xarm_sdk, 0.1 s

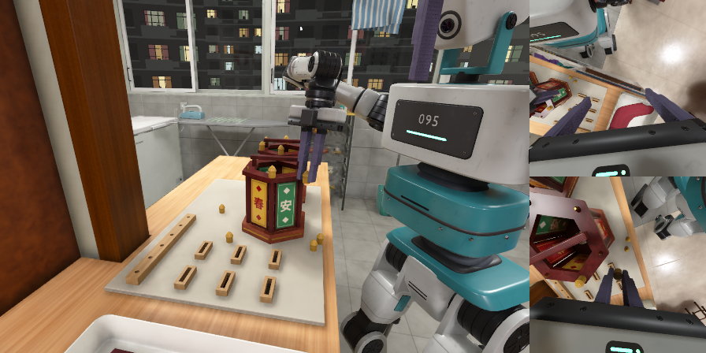R 357 -126 218, 15 10 -98, -53 85 0, 20. L 330 201 455, 0 0 -100, 0 100 0, 128. Base. Camera 645 440 442, -28 -90 -34, -95 30 1
right.set_servo_cartesian([357.1, -126.4, 217.7, -180.0, 10.5, -147.9])
right.set_gripper_position(130)
left.set_servo_cartesian([330.1, 200.6, 454.5, -179.9, 0.0, -179.9])
left.set_gripper_position(850)
base.move(0.0, 0.0, 0.0)

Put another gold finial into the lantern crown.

right.set_servo_cartesian([349.9, -160.7, 243.3, -179.8, 10.2, -148.0])
right.set_gripper_position(0)
left.set_servo_cartesian([330.1, 200.5, 454.6, -179.9, 0.0, -179.9])
base.move(0.1, 0.0, 0.0)
